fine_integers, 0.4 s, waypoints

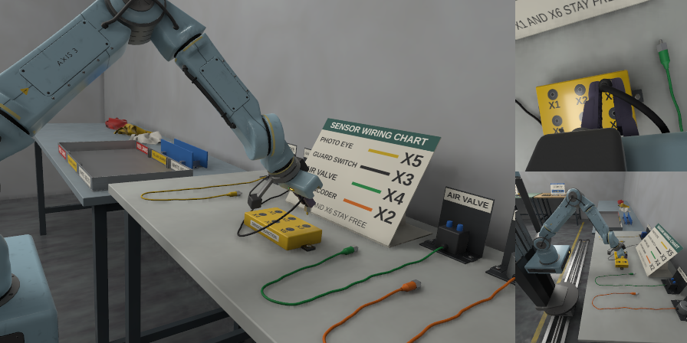R 692 -62 94, 66 -1 -75, -1 -100 0, 12. Base. Camera 110 -685 351, 57 79 -23, 82 -57 7
69214,-6224,9425,29297,-115,11133,1214,0,0,0

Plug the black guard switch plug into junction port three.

69207,-6217,8764,29297,-56,11137,0,1,17,0
